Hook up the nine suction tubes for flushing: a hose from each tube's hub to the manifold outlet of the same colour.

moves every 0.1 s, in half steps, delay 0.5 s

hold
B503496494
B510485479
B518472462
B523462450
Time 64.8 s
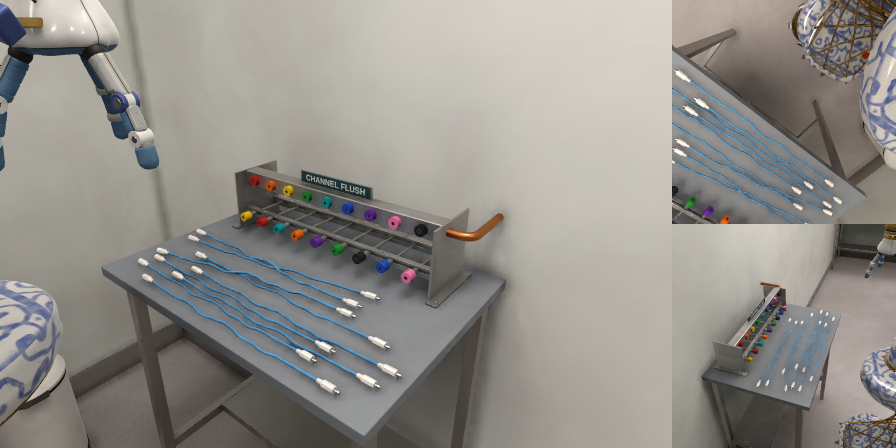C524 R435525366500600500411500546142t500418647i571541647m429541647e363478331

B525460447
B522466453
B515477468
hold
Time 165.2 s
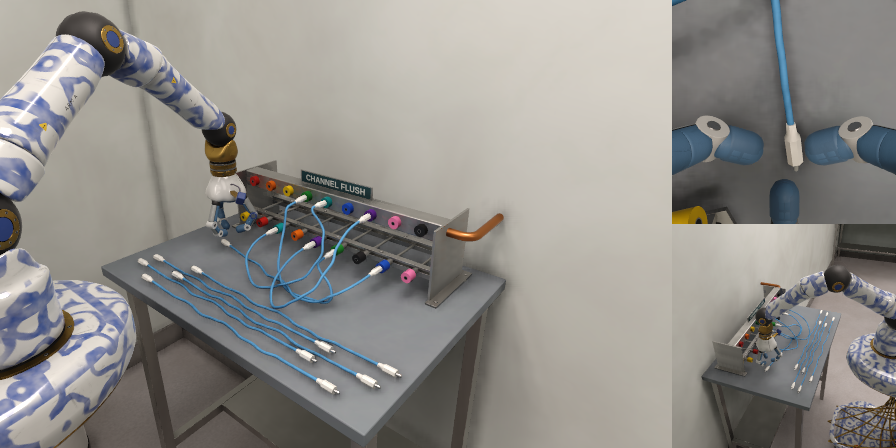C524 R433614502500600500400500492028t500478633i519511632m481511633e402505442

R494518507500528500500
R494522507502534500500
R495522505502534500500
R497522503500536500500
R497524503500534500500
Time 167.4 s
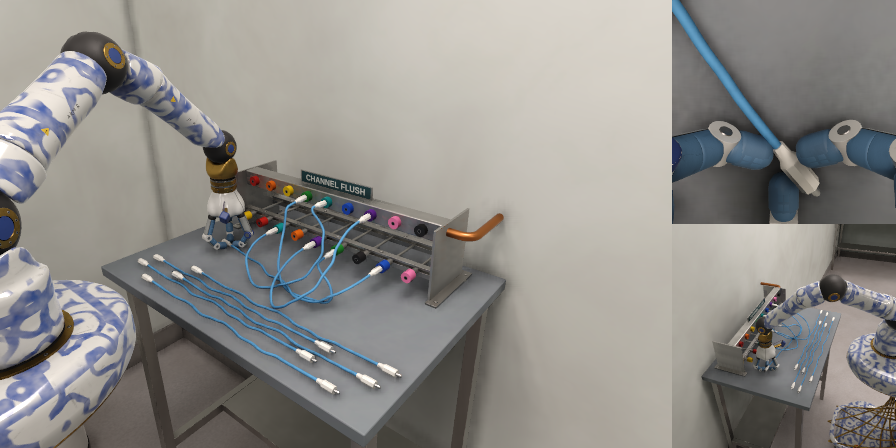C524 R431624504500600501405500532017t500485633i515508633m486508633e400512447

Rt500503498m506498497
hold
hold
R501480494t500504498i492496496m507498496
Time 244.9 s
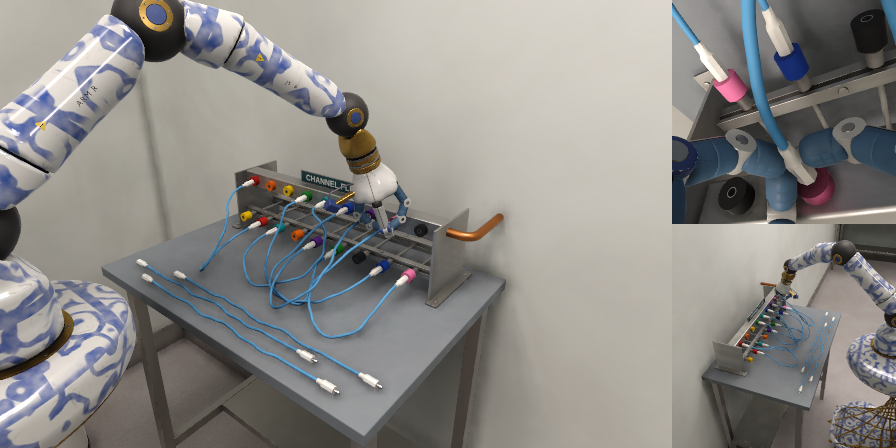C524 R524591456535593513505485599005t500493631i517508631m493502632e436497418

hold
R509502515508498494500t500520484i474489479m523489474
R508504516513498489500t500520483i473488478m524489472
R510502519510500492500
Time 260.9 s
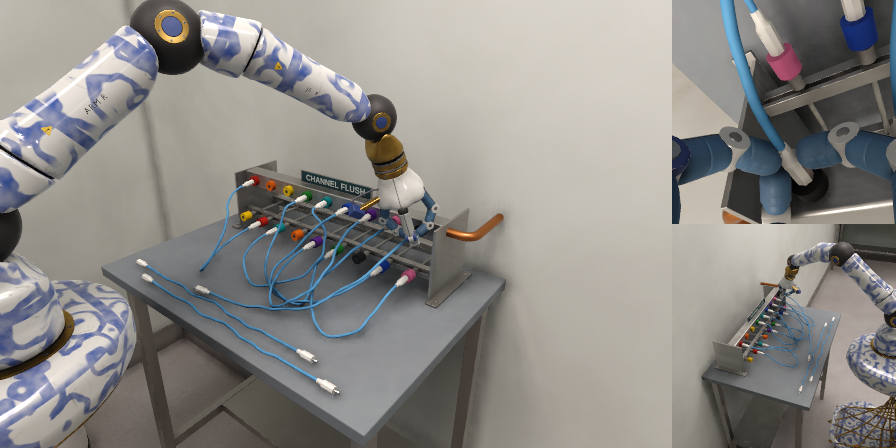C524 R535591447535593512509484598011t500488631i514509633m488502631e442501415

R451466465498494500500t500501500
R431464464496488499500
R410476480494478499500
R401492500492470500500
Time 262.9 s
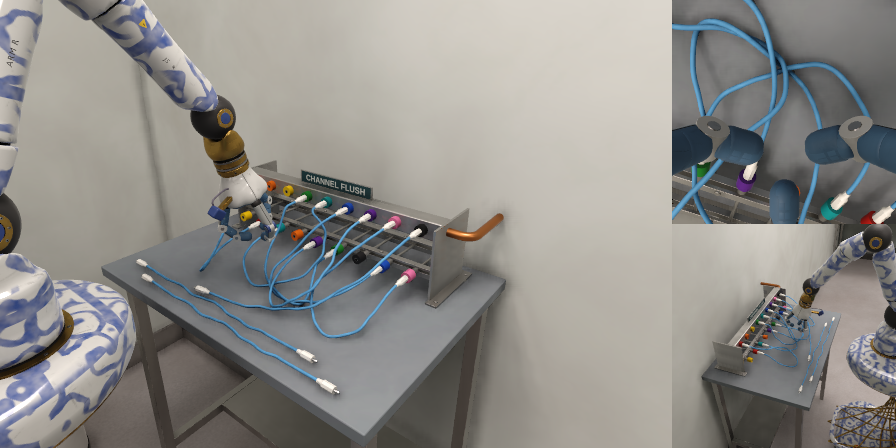C524 R457595456521596516432503574028t500478633i520511632m481511633e406475406

R405520534487468509500
R405520532487468509500
R405522532489468510500
R405524534489470510500
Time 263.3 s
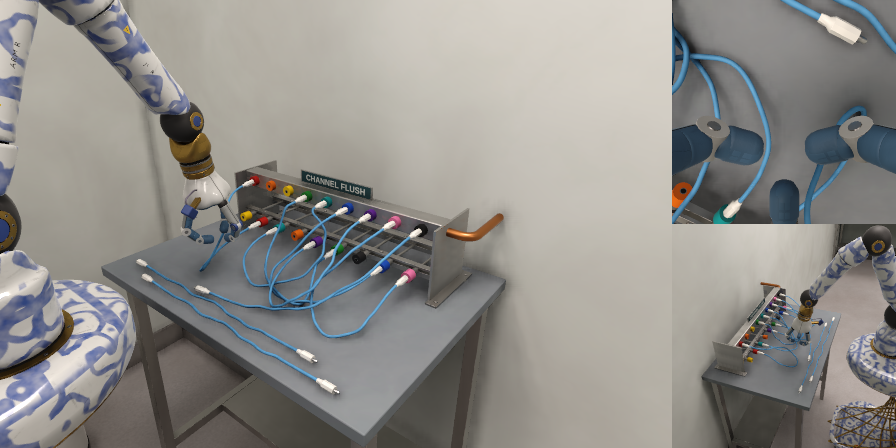C524 R436599463514598512416505554028t500478633i520511632m481511633e401476410

R409528533492476508500
R414532530495482505500
R430532524497490503500
R449528516
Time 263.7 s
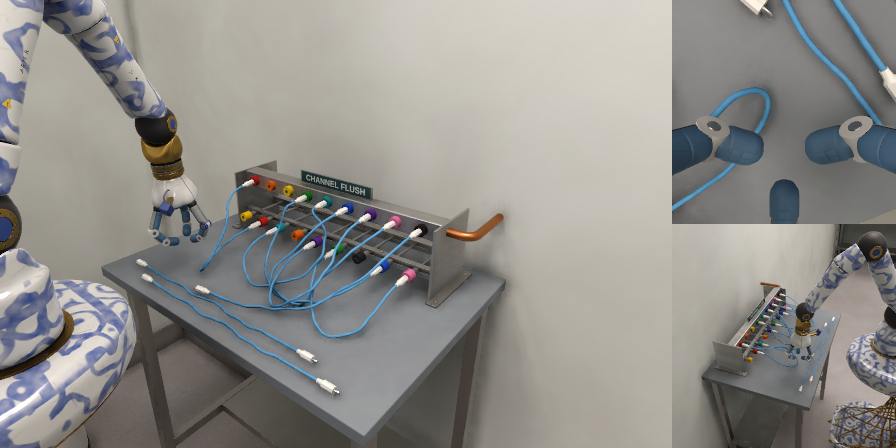C524 R414604471506600505405504532028t500478633i520511632m481512633e397479416

R473516508
hold
hold
hold
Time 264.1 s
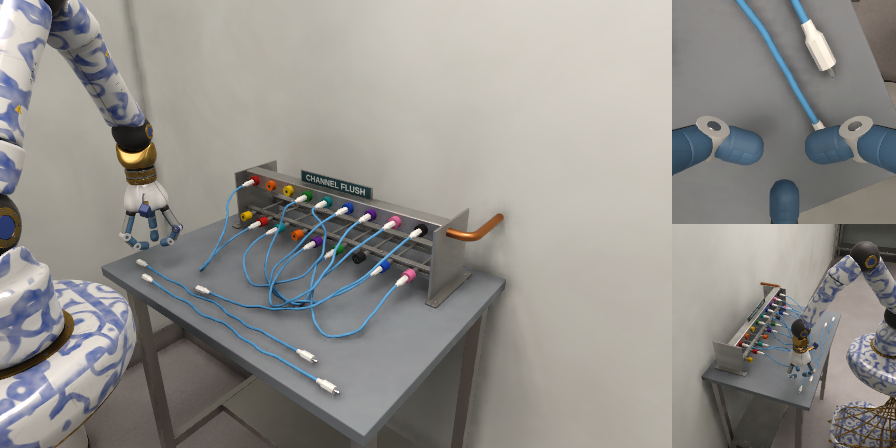C524 R395610477501600500401501516028t500478633i520511632m481512633e393484425

R500514498e494506507
R499530498e494514515
R496538499501498502500e499520520
R498540500e503520521
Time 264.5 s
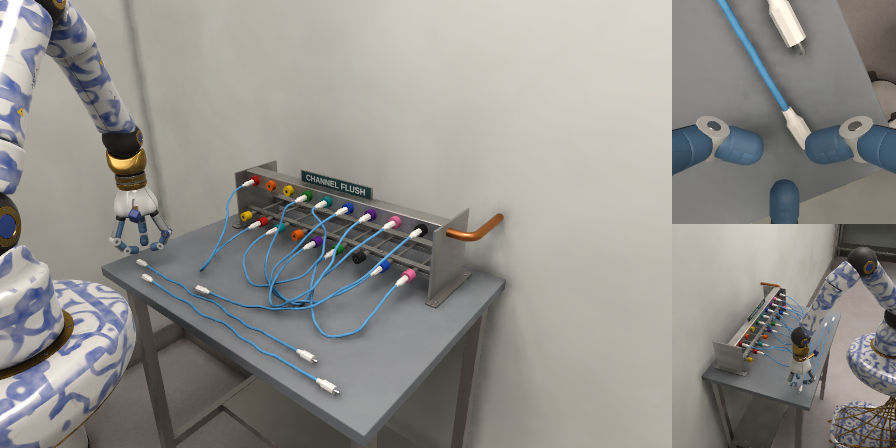C524 R390613479501600500401501515028t500478633i520511632m481512633e390487428

R500532498
R500522498
R500512500
hold
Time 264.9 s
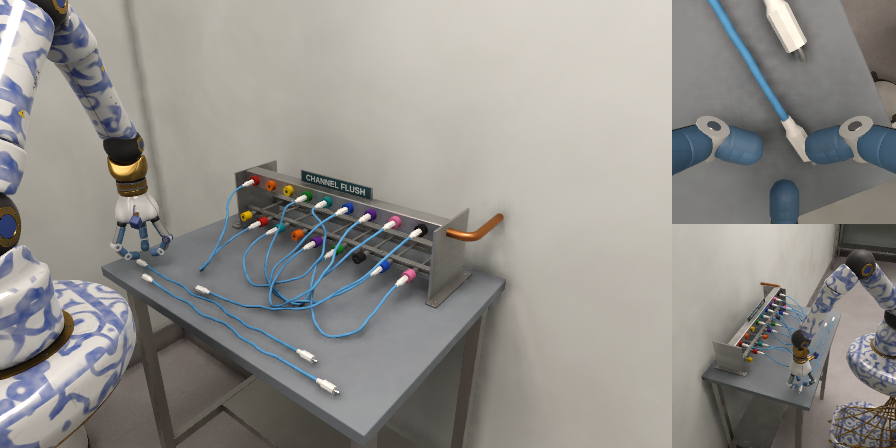C524 R390618479500600500401500515028t500478633i520511632m481512633e389489430

hold
Rt500502500i498499500m502498500
Rt500504500i496498500m504497500
hold
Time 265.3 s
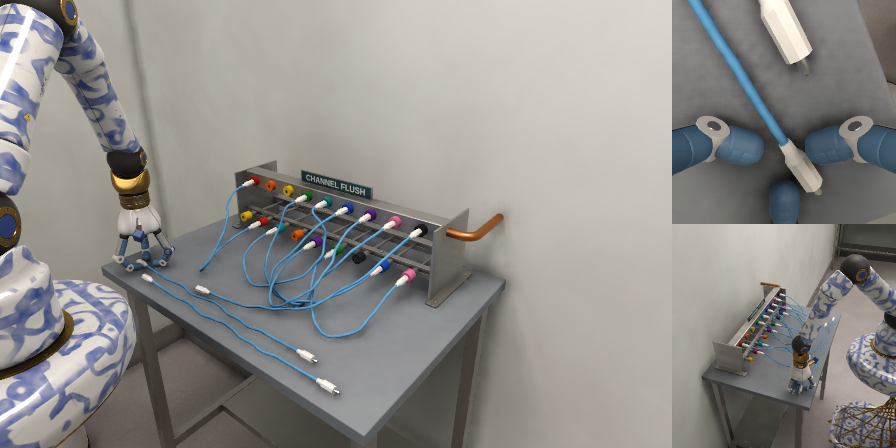C524 R390624478500600500401500514028t500478633i520511632m481511633e390492434

Rt500504500i496498500m504498500
Ri496498500m504498500
Rt500503500i498500500m504498500
Rt500503500i501501500m499501500
Rt500504500
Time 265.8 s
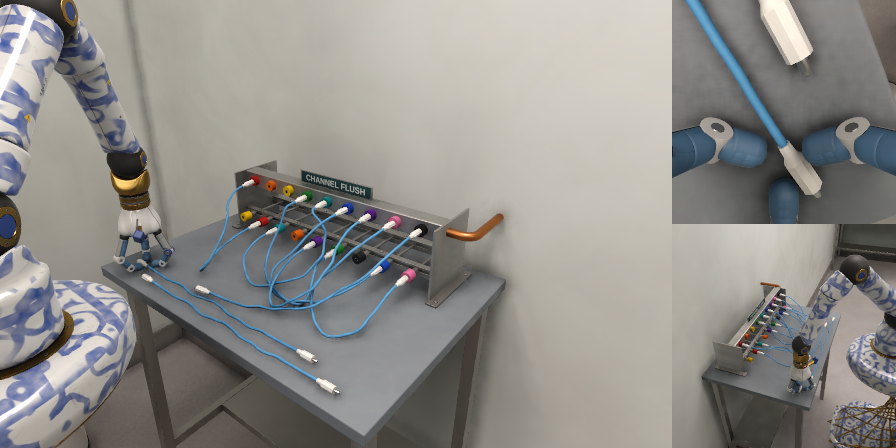C524 R390624478500600500401500514023t500481632i517509632m483510632e390493434

Rt500499500i498500500m501499500
Rt500500499i495497498m505497498
Rt500501498i492496496m508496496
Rt500503498
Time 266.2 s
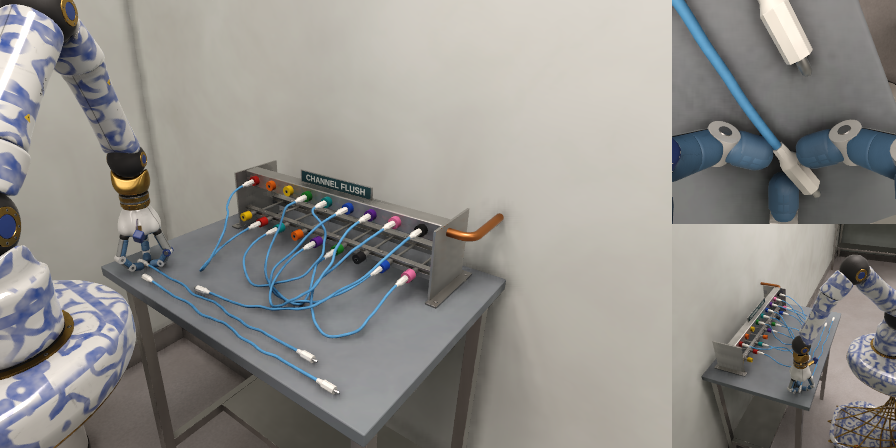C524 R390624478500600500401500514016t500485632i515508632m486508633e390493434

hold
Rm506498497
Rt500503499
hold
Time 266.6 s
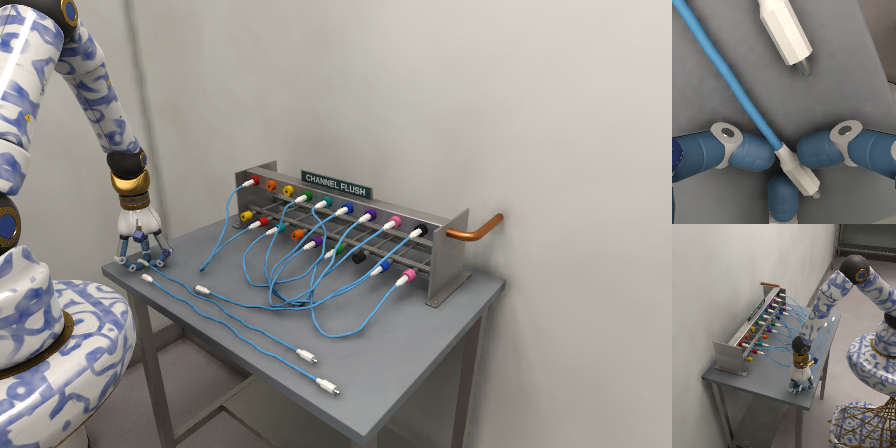C524 R390624478500600500401500514015t500486632i515508632m487507632e390493434

Ri493497497
R500496500t500503498i492496496m507498497
R502480500500502500500t500504498m507497496
R505460503500504500500i491496495
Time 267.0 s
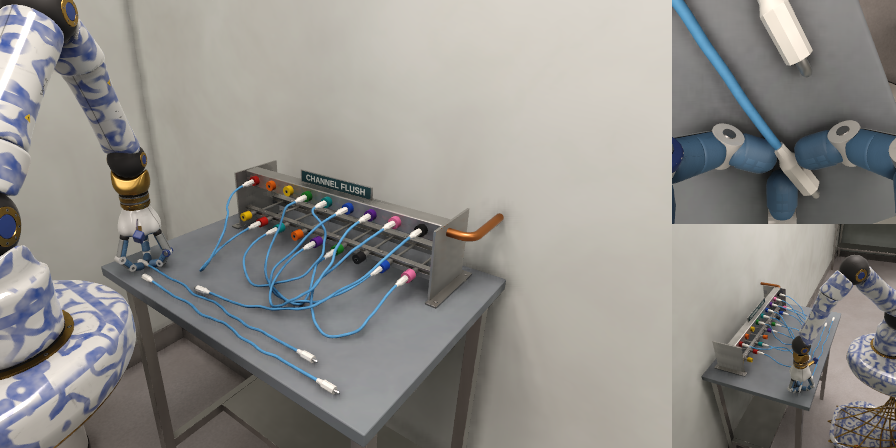C524 R390624478500600500401500514013t500487631i514508632m488506631e390493434

R512452509502516499500i491496495m507498496
R519454515503530497500
R524464518505536497500i491495495
R528476519505538497500t500503498m507499497
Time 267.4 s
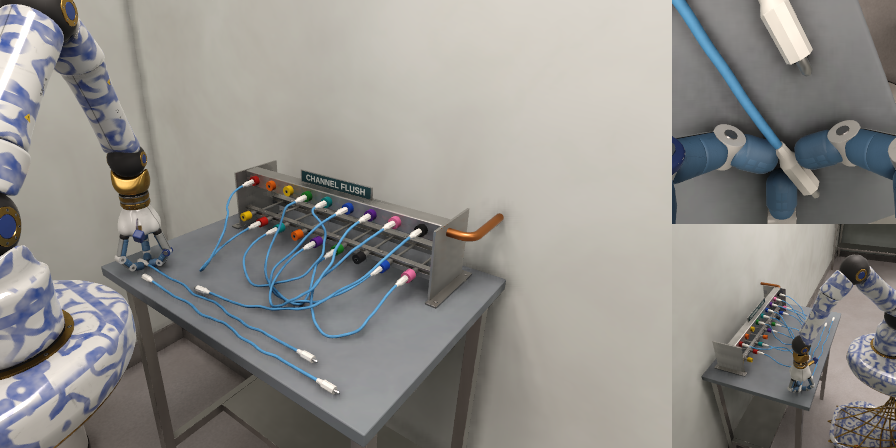C524 R390623478500600500401500514011t500487631i514507632m488505631e390493434

R534484521505538497500
R533488523505536497500
R533490523507536498500
R533492523507538498500
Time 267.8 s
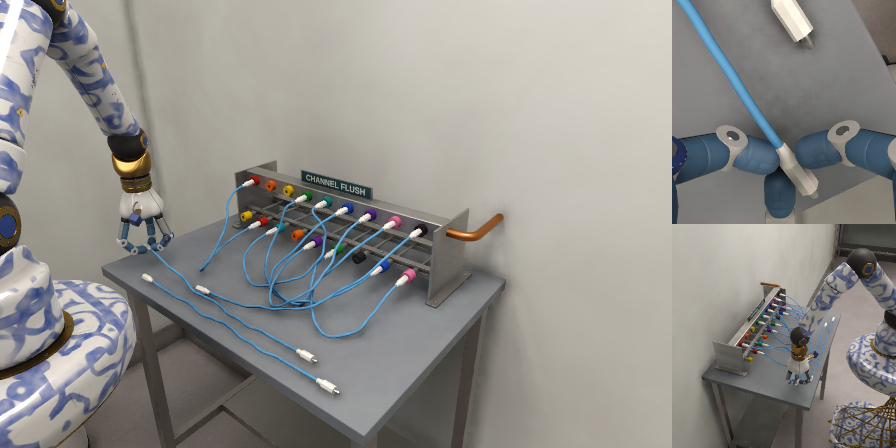C524 R393614481501600502404500530010t500488631i514508632m489503631e389488429

R535492523507538498500
R533494523506538500500
R535494523508538500500
R535496523509536498500
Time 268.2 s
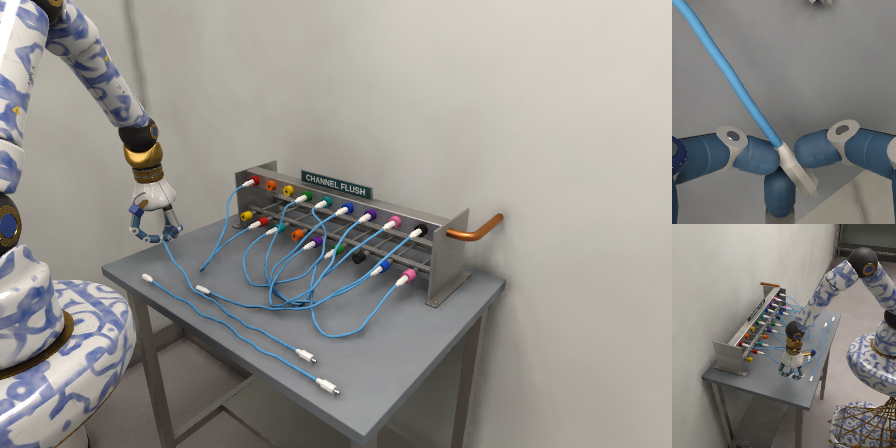C524 R400610486504600505417500555010t500489631i514507633m490503631e389487429

R533496523508536500500
R533498523508538500500
R535498523508538500500
R533500523508536500500e494514515
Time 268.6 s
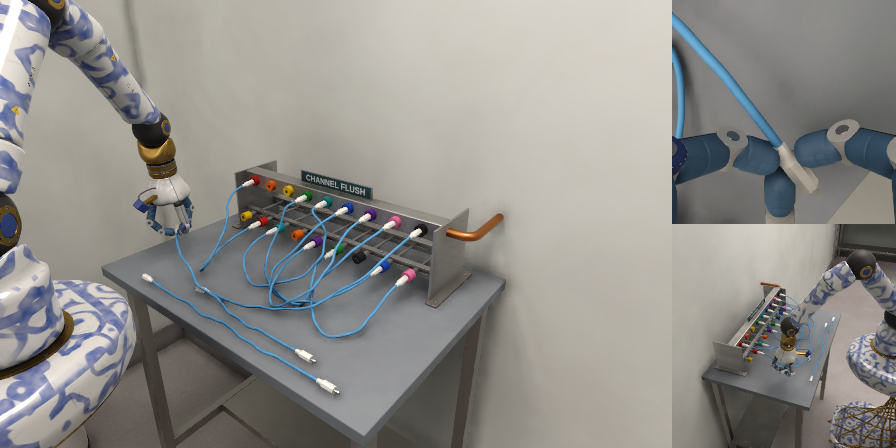C524 R407609491507599509436498577009t500489631i514507633m490503631e389488430

R533502523510536500500e496516516
R533506525510536502500e498518516
R533510525510536502500e501520519
R531514524510536502500
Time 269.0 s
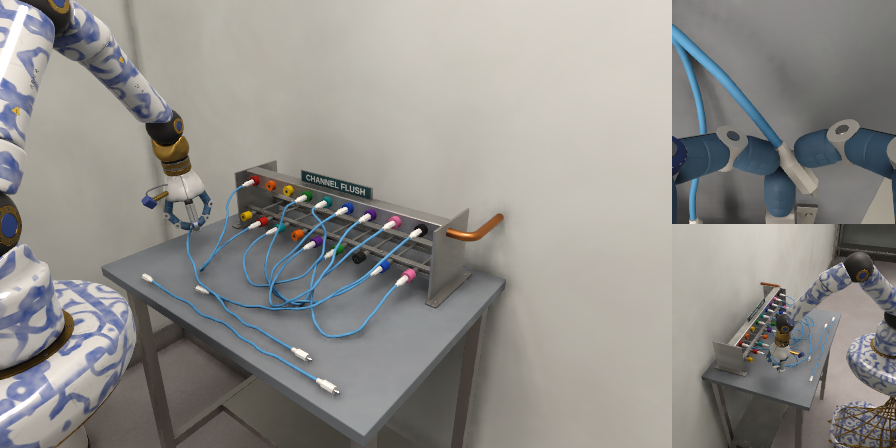C524 R415608496510599512460493591009t500489631i514507633m490503631e389491432

R533518525510536502500
R534522529510534502500
R533522533508522502500
R529516532504510501500
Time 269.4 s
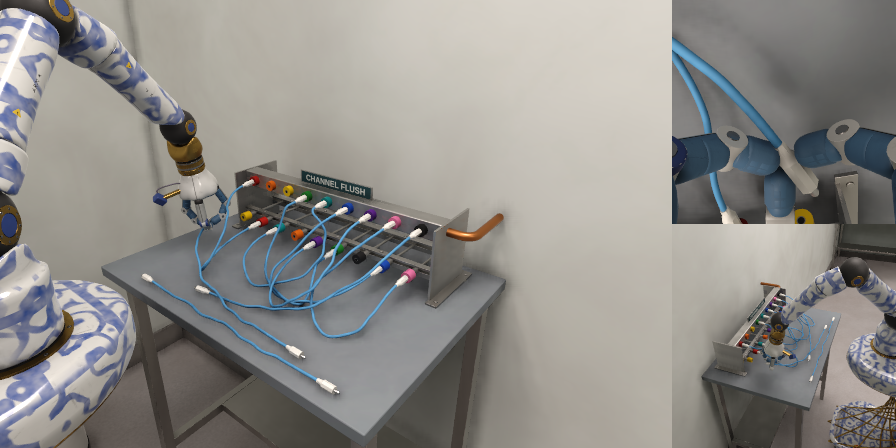C524 R423609502512598516486486598009t500489631i514507633m490503631e388494436

R518508519
R507502506t500504498
hold
hold
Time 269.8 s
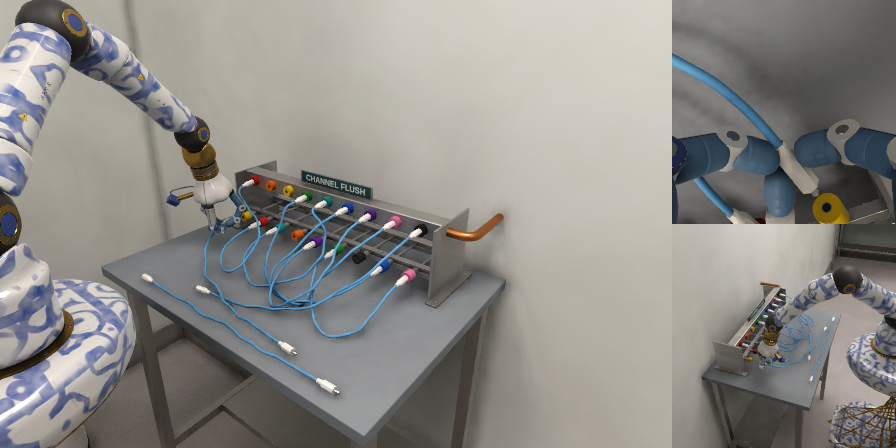C524 R430613508515597519512480597009t500489631i514507633m490503631e389500440

R505498505i490495494
R510496509
R510498509
R507500506
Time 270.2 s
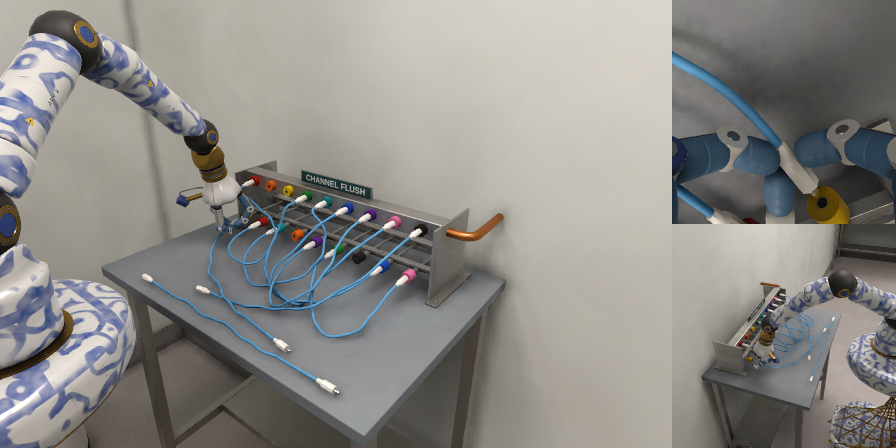C524 R433615511516597519514478597009t500489631i514507633m490503631e392504443

R505500505
R505498505498500501500
R505496505
R503494503
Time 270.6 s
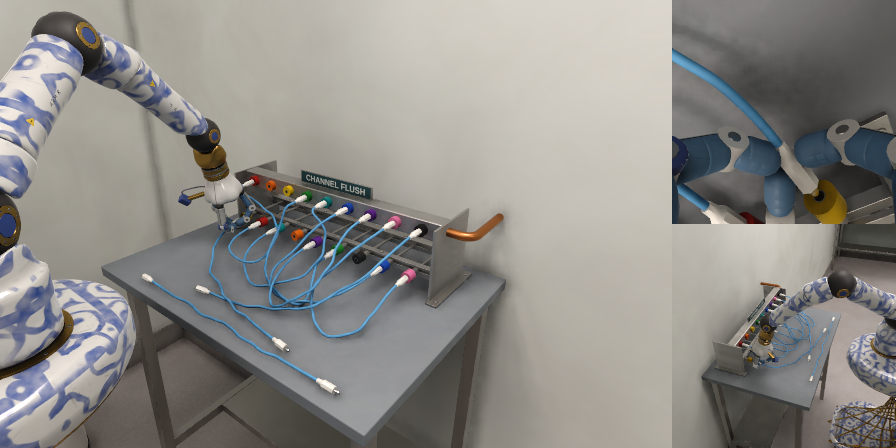C524 R434615512516597519514478597009t500489631i514507633m490503631e392505444

R503490503
R503490505
R503492505
hold
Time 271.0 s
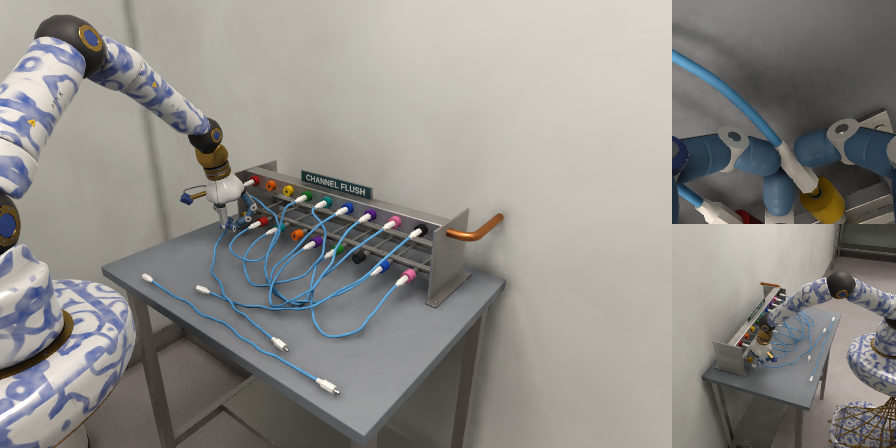C524 R435615513516597519514479597008t500489631i515507633m490502631e393506444

hold
hold
R502494507t500508496i483493489m512497492
R503494511t500513491i476489481m519493484
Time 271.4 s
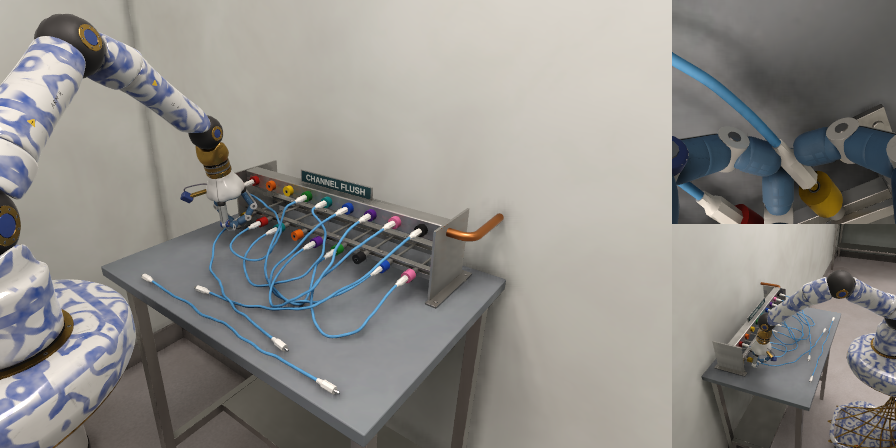C524 R435614513515597518514479597008t500489630i515506633m491501631e393506444

R507494514t500515489i473487477m521492480
R512496517t500516488
R515496520m521495481
R517494523
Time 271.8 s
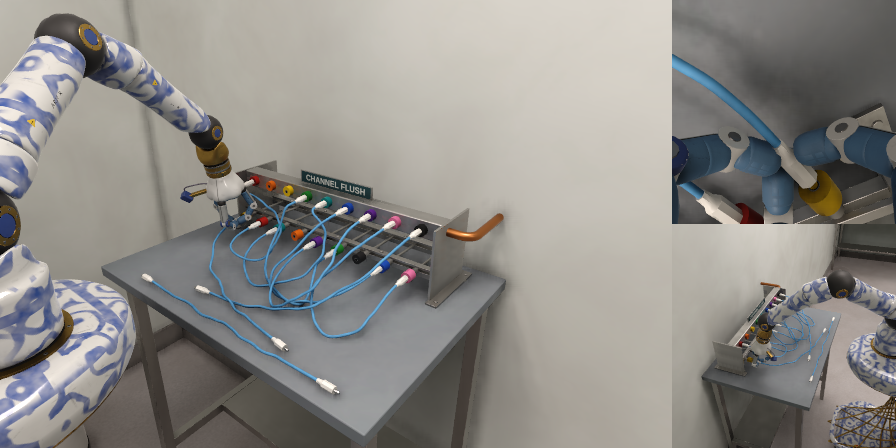C524 R435613513515597518514479597008t500490630i515506633m491501631e393505444

R515494520
hold
hold
R508496510t500516489i475489480m519496483
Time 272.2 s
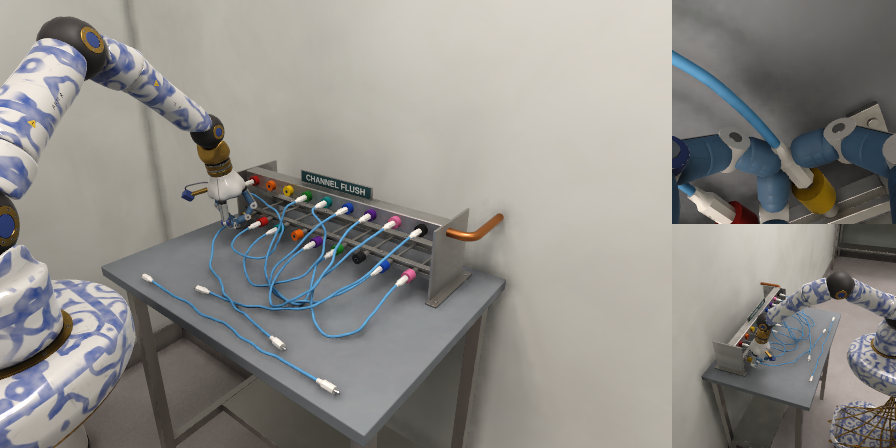C524 R435613515515597518514480597006t500490630i514505632m492498630e393507445

R503496503t500513492i479491485m516499488
R499498498t500510494i482493488m513500490
R495498495t500509495i483493490m511500492
R495498495t500507496i484493491m510500493
R497498497i485493491m510500494
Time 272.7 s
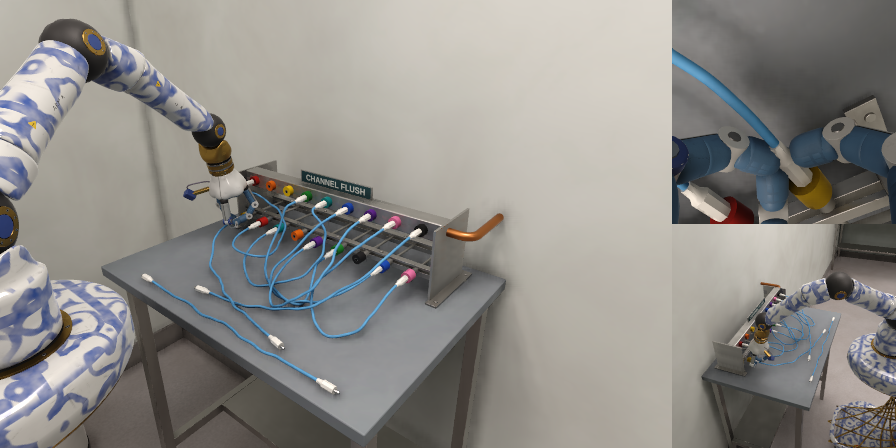C524 R436613516515597518514479597006t500489631i514505632m492497630e394507445

Rt500506496i486492491m509500494
Rt500505497i487492492m509500495
Ri487493492m508499495
Rt500501498i491495494m503501497
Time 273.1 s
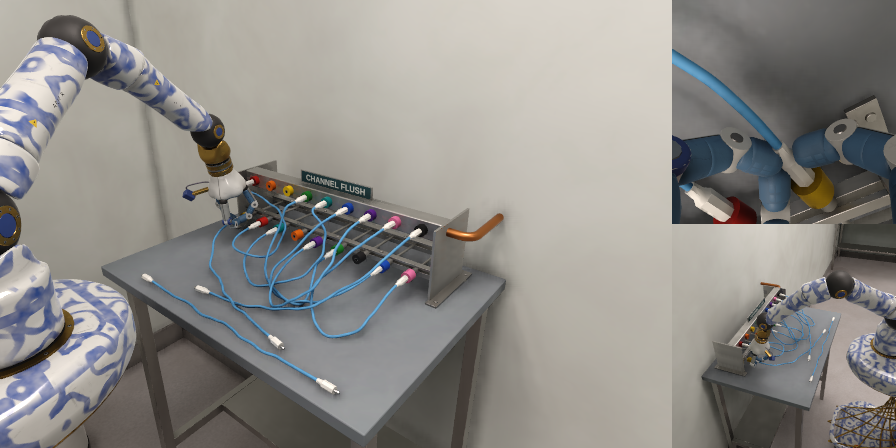C524 R435613515515597519514479597006t500491631i514507633m492499631e393506444

R497500497t500493501i499499497m495506500
R495498495t500487502i505502498m490509501
R493498494t500487503i506502499m489510502
R495496495t500492501m491510502
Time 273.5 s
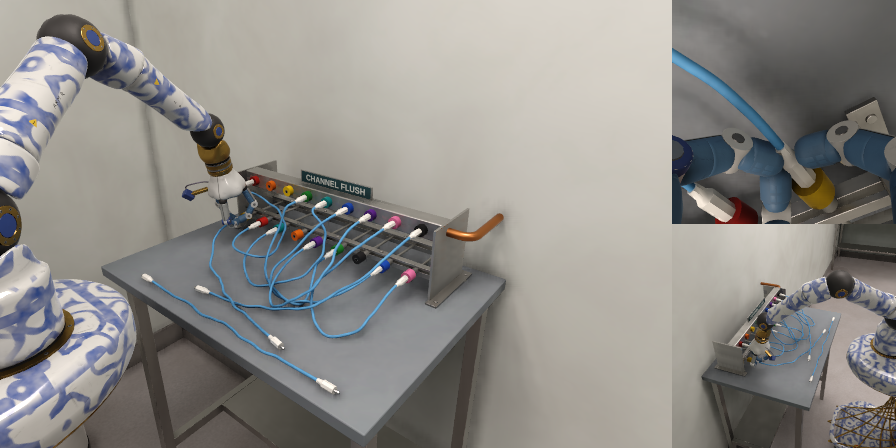C524 R435613515515597519514479597006t500491631i514508634m491500631e393506444

R494492492t500498499m494508501
R488480481t500500499i501501500m497506500
R479464468
R471450450500504502500
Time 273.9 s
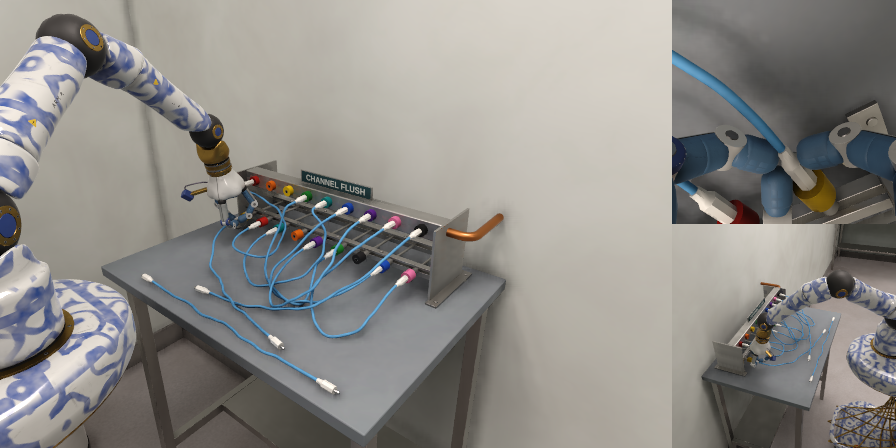C524 R434613514515597519514479597014t500485632i514509632m487503631e393505444

R467446428500510502500m501500500
R469450412497514503500m501498500e467436436
R475458403497518505500m502497500e473442434
R482466399496520507500m502497500
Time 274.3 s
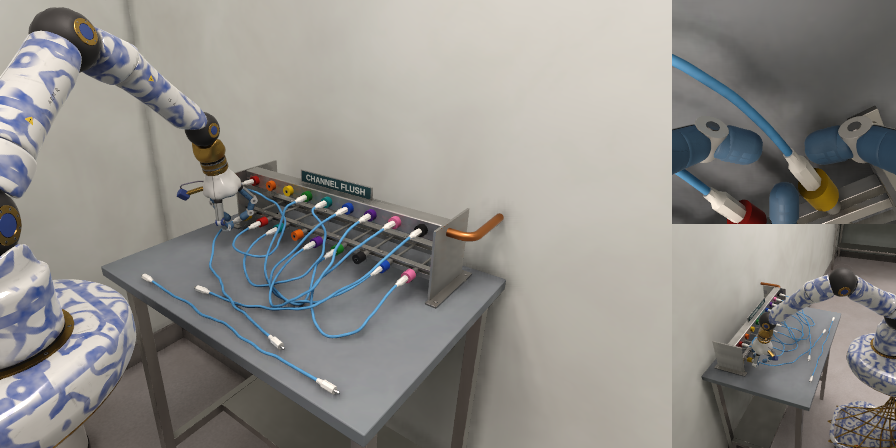C524 R433611512515597519514479597031t500478633i519511633m478513633e392502442

R492470393494522507500m502498500
R508474393494522507500
R528480398494522507500
R551488405494520507500
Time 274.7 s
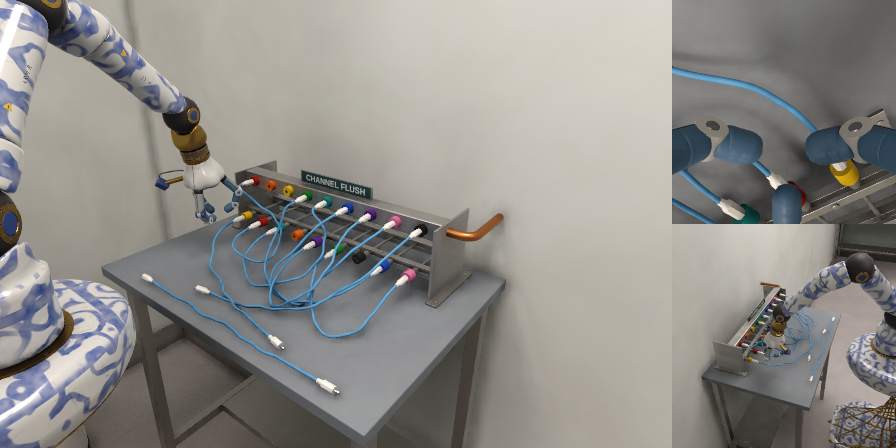C524 R426600497514597518521479596031t500478633i519511633m479514633e386489430

R568494416494520507500
R581496423494522507500
R586498429494522507500
R585502431494520507500
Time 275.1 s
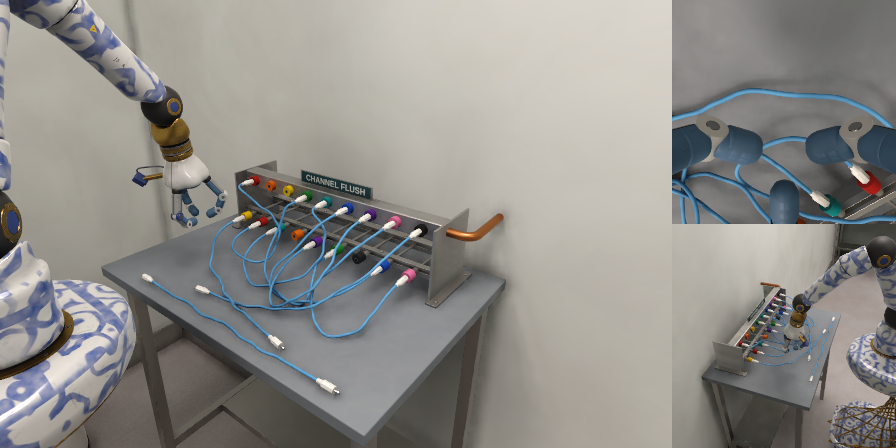C524 R424594475512598515536482591029t500478633i519511633m481511633e385477415

R584508428494520507500e536510513
R581518425495520505500
R572528425495520505500
R561544422495520505500
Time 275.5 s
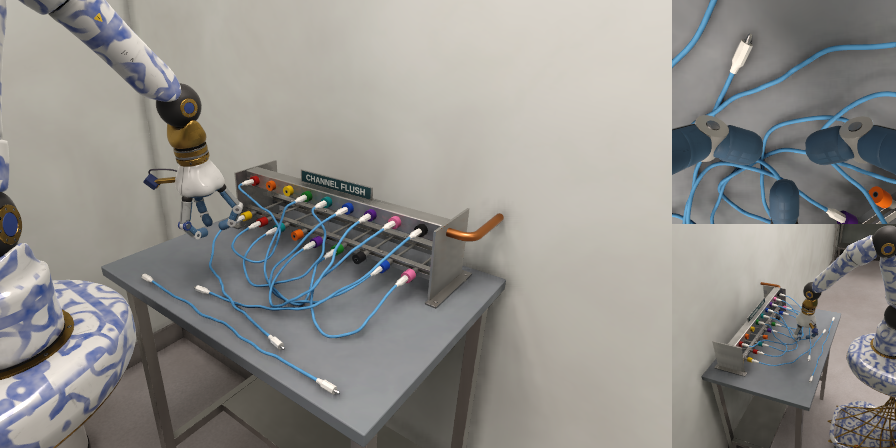C524 R438592456509599510551487585028t500478633i519511633m481511633e392473407

R548558423495520505500
R540562423495516505500
R537560425495512503500
R533550436498508501500
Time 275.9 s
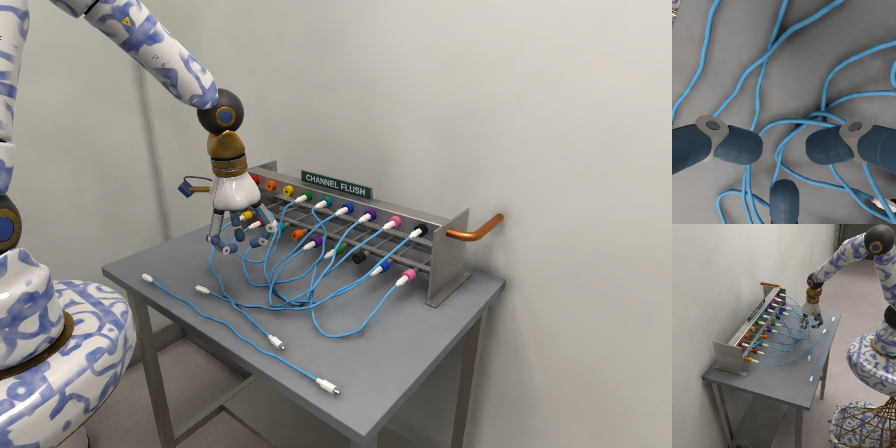C524 R455594440505600506564493577028t500478633i519511633m481511633e401475408

R525536451
R513518472
hold
hold
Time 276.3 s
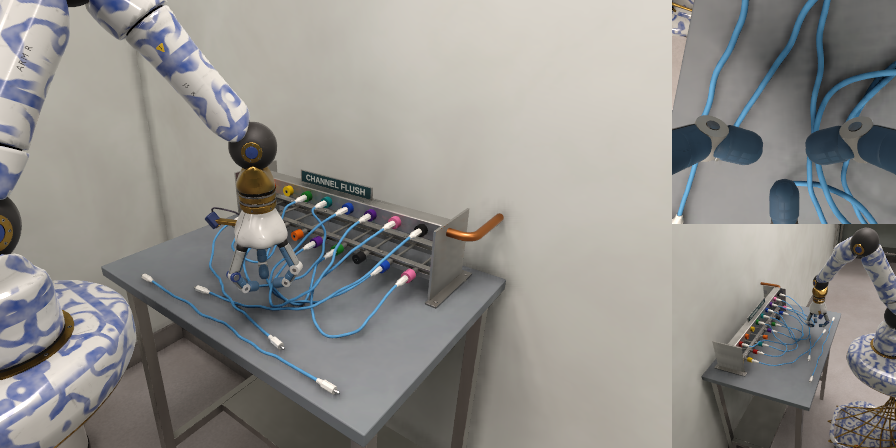C524 R467605423501600501574499567028t500478633i519511633m481511633e414481413

hold
R498514500
R499528498
R499536498498498500500
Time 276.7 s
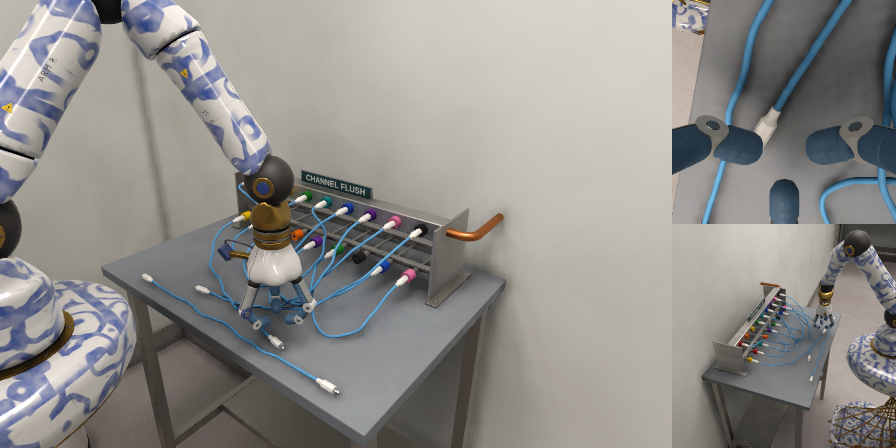C524 R472613412500600500576500565028t500478633i519511633m481511633e424485412

R499538498
R498532501
R500522500
R500512500
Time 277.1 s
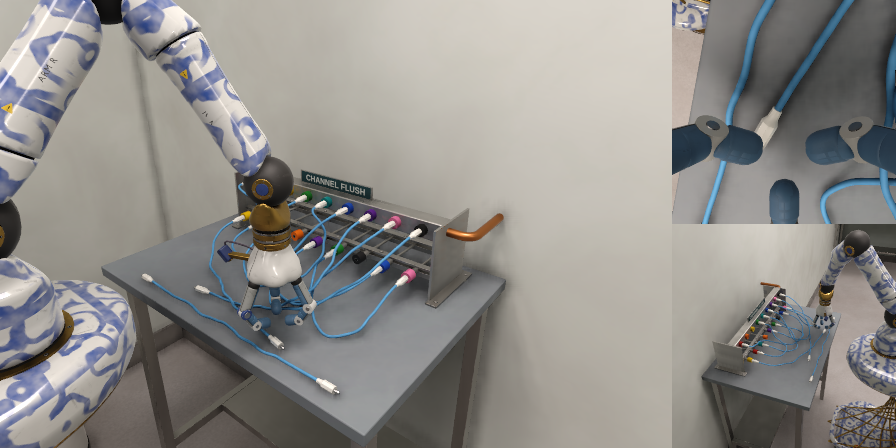C524 R472615412500600500576500565028t500478633i519511633m481511633e425486412

hold
hold
Rt500502500i498499500m502498500
Rt500505500i496498500m504497500
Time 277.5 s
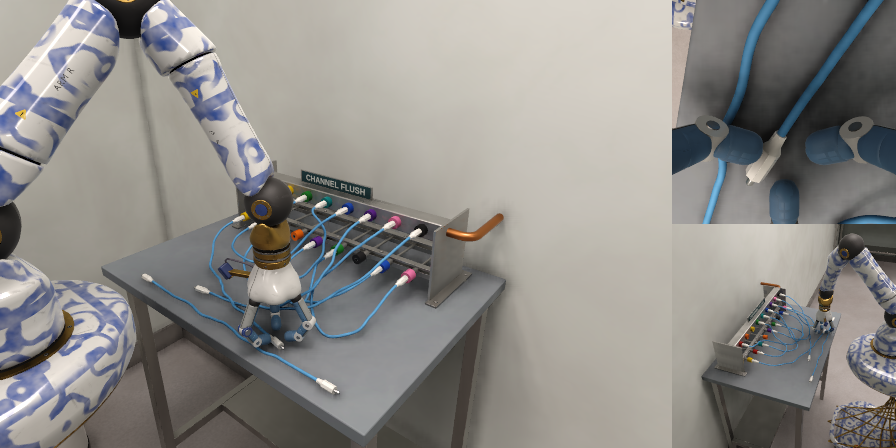C524 R471622412500600499576501565028t500478633i519511633m481511633e430490414

hold
Rt500504500i496498500m504498500
Rt500504500i496497500m504498500
Rt500499500i496497500m501500500
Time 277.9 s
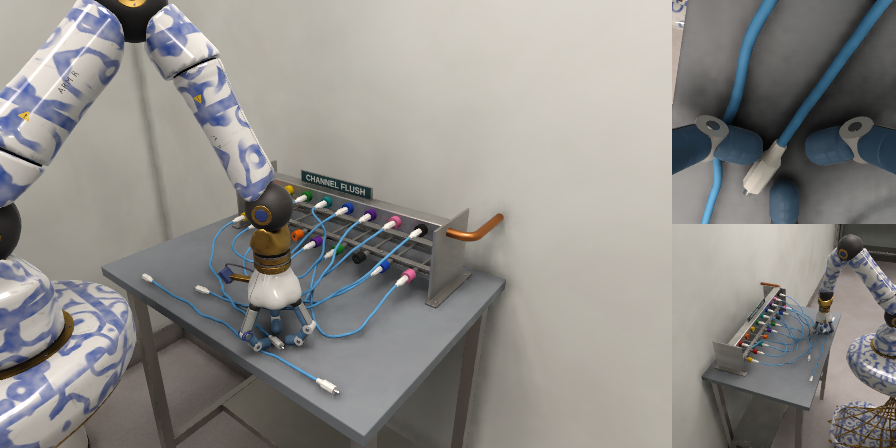C524 R471624412500600499576500565028t500478633i519511632m481511632e431491414

Ri496497500m499500500
Ri496498500
Ri495498500
Ri495498500
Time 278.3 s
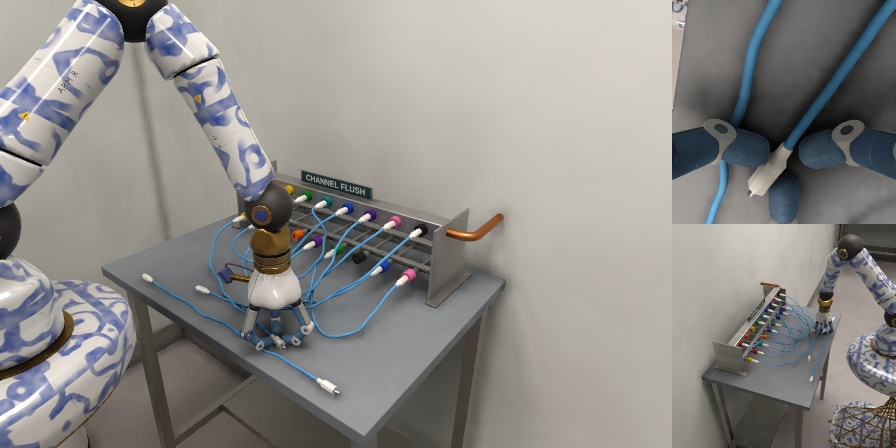C524 R471624412500600499576500565019t500482633i515509632m485509633e431491414

Ri496497500
Rt500503499i498499498m503498498
Rt500505498i496497496m506497497
Rt500506498m507496497
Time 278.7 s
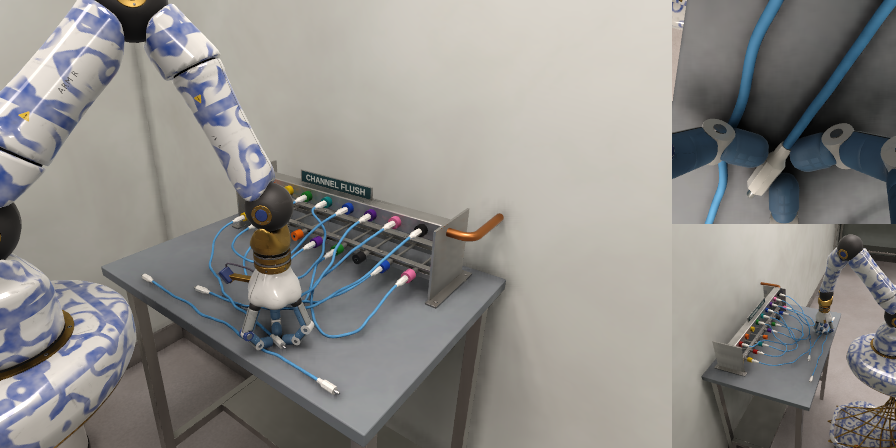C524 R471624412500600499576500565016t500481633i511506633m485509633e431491414

Rt500504498i498498498m504498498
Rt500504498i498498498
hold
Rm502497499
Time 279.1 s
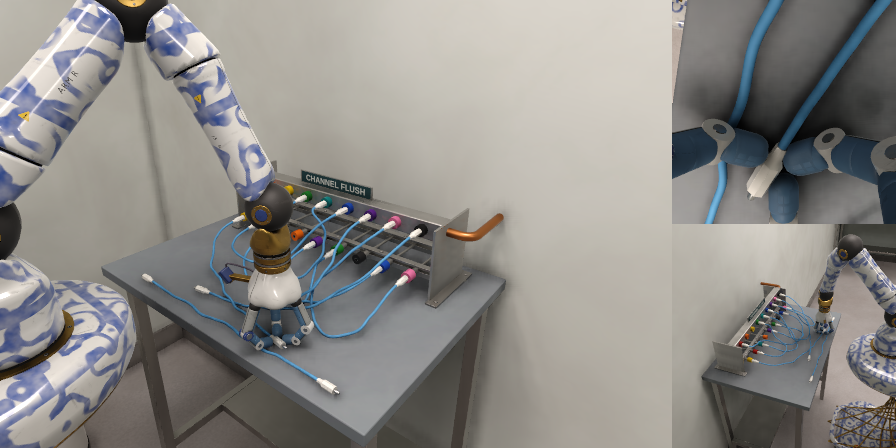C524 R471624412500600499576500565013t500482633i507505632m486508632e431491414

hold
R500496500t500504498i497497498
R500480502t500505498m503497498e483490502
R499460506500498500500e469480500
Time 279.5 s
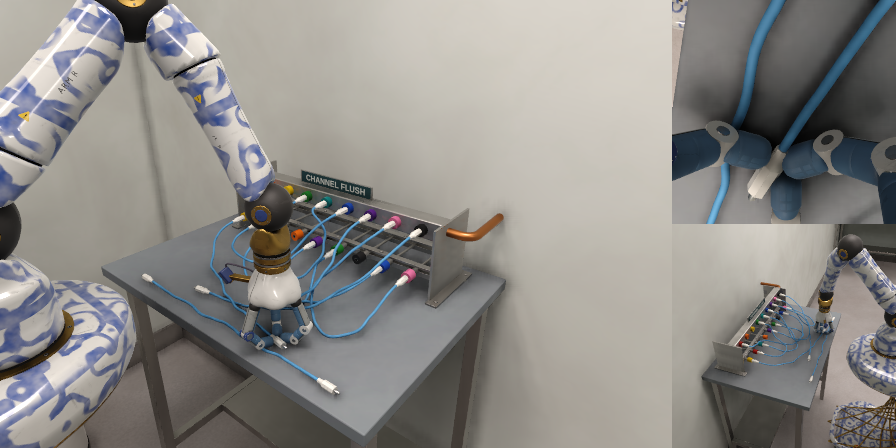C524 R471624412500600499576500565009t500483632i506504631m489508631e431491414

R498440516502490499500i497497498e457466491
R497426528504480499500e452460480
R496430534506470500500t500505497i496496497m504496497e455462472
R495440536507466498500t500506497e464470472
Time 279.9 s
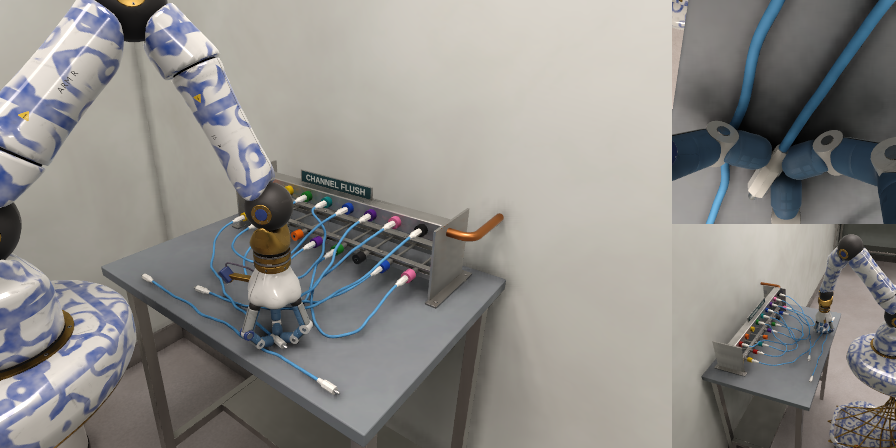C524 R471623412500600499576500565008t500483632i505504631m490508631e431490414

R494448542509464498500t500507497i495496496m505495497
R492454548509462498500
R491462553507464496500t500505497i497497497m503496498
R488468557507464496500t500505497
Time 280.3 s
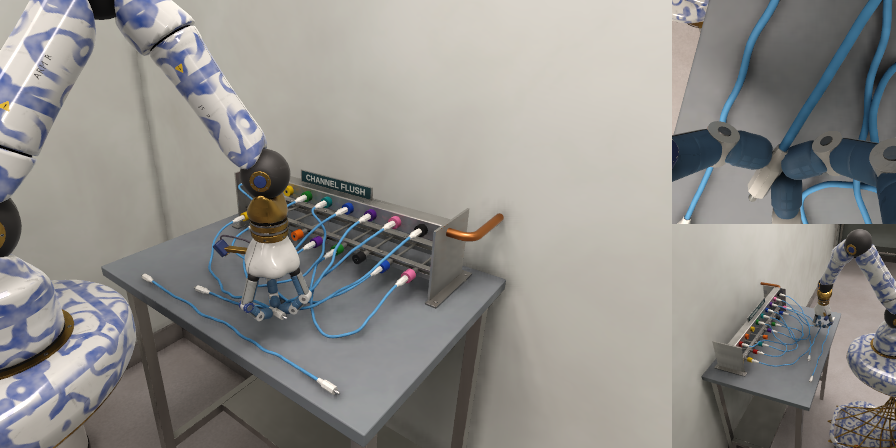C524 R471609416501600502568498573008t500484633i505504631m490508631e422484412

R487474561507464496500i497496498
R486478563510464494500
R486484563510464494500
R486488563508464494500
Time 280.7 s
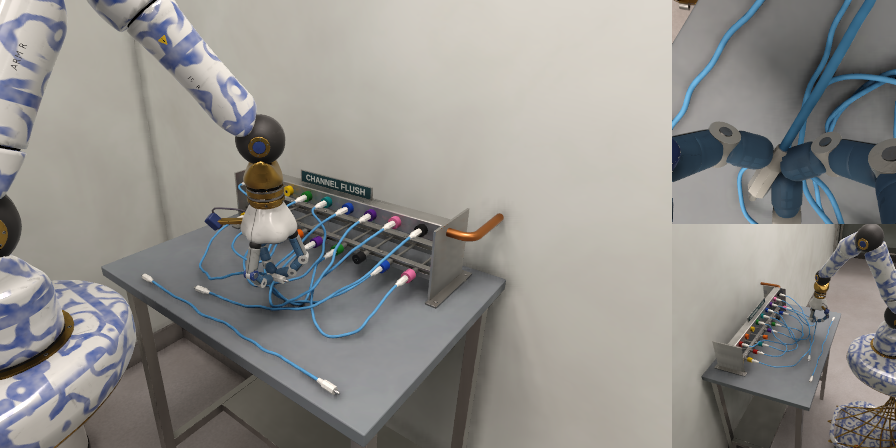C524 R469599426502600508546492589006t500484633i504504631m491507631e415478406

R486490564508466494500
R483490566508466492500
R484490564508464492500
R484490562508464492500
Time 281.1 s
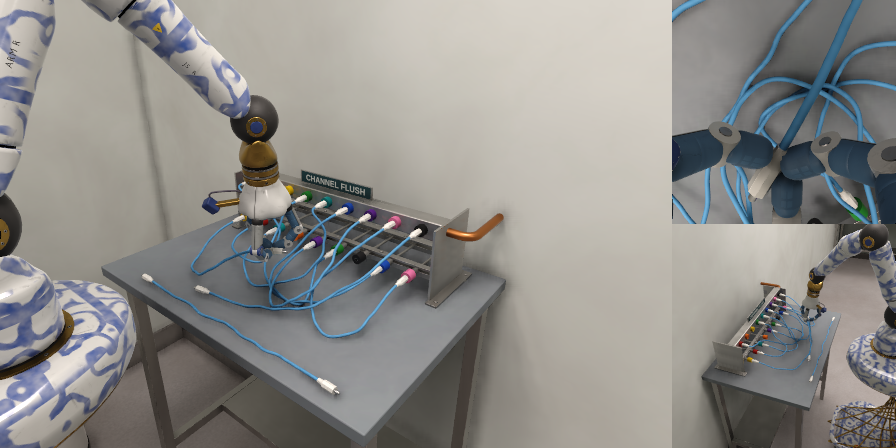C524 R466593440503599514520485597006t500484633i504504632m491507631e412476404

R486490563508466492500
R484488564509466490500
R484490564509466490500
R486490564507466487500
